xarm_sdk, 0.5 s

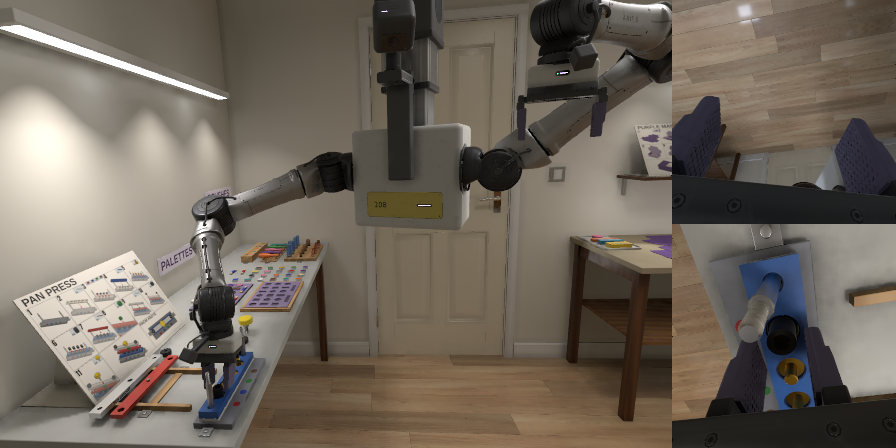R 523 -300 844, 15 6 -99, 36 -93 0, 34. L 342 336 1348, 0 0 -100, 0 -100 0, 94. Base. Camera 1069 288 1333, -88 -44 -19, -44 90 -5
right.set_servo_cartesian([523.1, -299.6, 843.8, 179.9, -9.3, 20.9])
right.set_gripper_position(308)
left.set_servo_cartesian([341.6, 336.4, 1347.6, -180.0, 0.0, 0.1])
left.set_gripper_position(850)
base.move(0.0, 0.0, 0.0)

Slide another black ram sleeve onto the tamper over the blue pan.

right.set_servo_cartesian([468.5, -343.1, 906.9, 180.1, -6.5, 20.9])
left.set_servo_cartesian([341.7, 336.2, 1347.5, -180.0, 0.0, 0.1])
